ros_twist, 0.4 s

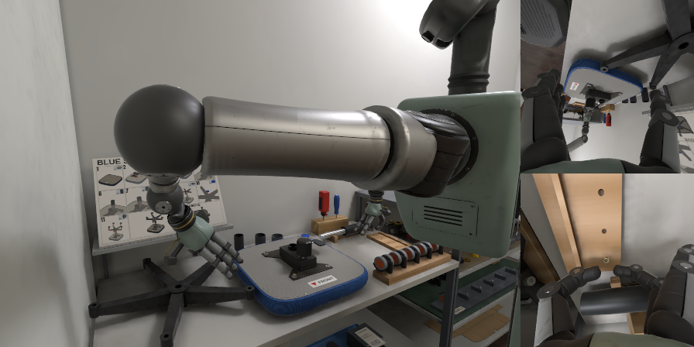R 477 -646 43, -1 0 -100, 38 92 0, 16, tips 0 -18 129, 23 100 132, 0 16 131, -23 101 131. L 523 289 223, 7 -54 -84, 99 13 0, 126, tips 0 76 145, 23 -74 147, 0 -74 147, -23 -74 147. Base. Camera -57 690 568, 69 -70 -17, -71 -70 -2

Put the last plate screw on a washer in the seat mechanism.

right_twist: {linear: {x: 0.001, y: -0.002, z: -0.014}, angular: {x: 0.00, y: 0.00, z: 0.00}}
right_gripper: {position: 0.016}
right_thumb: {thumb_x: 0.000, thumb_y: 0.000, thumb_z: 0.000}
right_index: {index_x: 0.000, index_y: 0.000, index_z: 0.000}
right_middle: {middle_x: 0.000, middle_y: 0.000, middle_z: 0.000}
right_ring: {ring_x: 0.000, ring_y: 0.000, ring_z: 0.000}
left_twist: {linear: {x: 0.000, y: 0.000, z: 0.000}, angular: {x: 0.00, y: 0.00, z: 0.00}}
left_gripper: {position: 0.126}
left_thumb: {thumb_x: 0.000, thumb_y: 0.000, thumb_z: 0.000}
left_index: {index_x: 0.000, index_y: 0.000, index_z: 0.000}
left_middle: {middle_x: 0.000, middle_y: 0.000, middle_z: 0.000}
left_ring: {ring_x: 0.000, ring_y: 0.000, ring_z: 0.000}
cmd_vel: {linear: {x: 0.000, y: 0.000}, angular: {z: 0.000}}
